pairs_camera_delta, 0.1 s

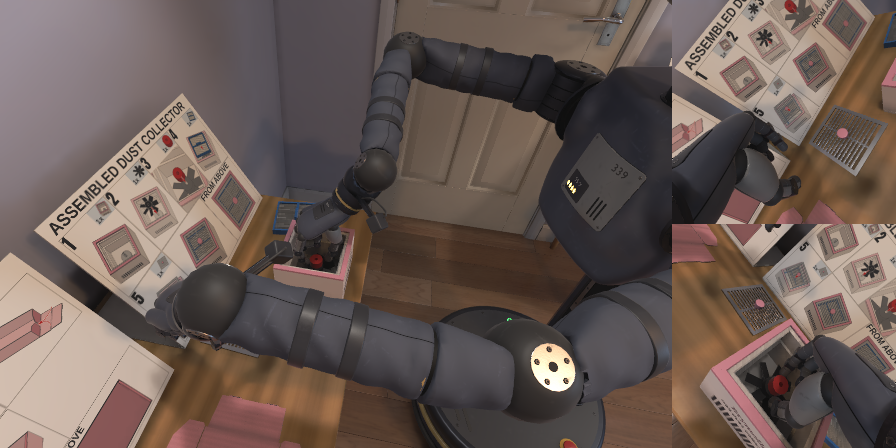R -38 68 773, -3 71 70, -99 10 -14, 17, tips 15 24 124, 16 69 125, 7 43 67, -9 40 60, -21 40 54. L -193 158 569, -3 72 70, 76 47 -45, 23, tips 15 -21 124, 15 -73 125, 7 -44 74, -10 -40 66, -22 -39 59. Camera 1383, 3 -72 -69

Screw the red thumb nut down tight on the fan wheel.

R: position x=+0 y=+0 z=+0 rotation rx=+0.0 ry=-16.1 rz=-15.8 grip=+1 thumb thumb_x=+0 thumb_y=-1 thumb_z=+0 index index_x=-1 index_y=+1 index_z=+0 middle middle_x=+0 middle_y=+0 middle_z=+6 ring ring_x=+0 ring_y=-1 ring_z=+4 little little_x=+1 little_y=+0 little_z=+4 | L: position x=+0 y=+1 z=+0 grip=-1 thumb thumb_x=+0 thumb_y=+0 thumb_z=+0 index index_x=+0 index_y=+1 index_z=+0 middle middle_x=+0 middle_y=+0 middle_z=+0 ring ring_x=+0 ring_y=+0 ring_z=+0 little little_x=+1 little_y=+0 little_z=+0
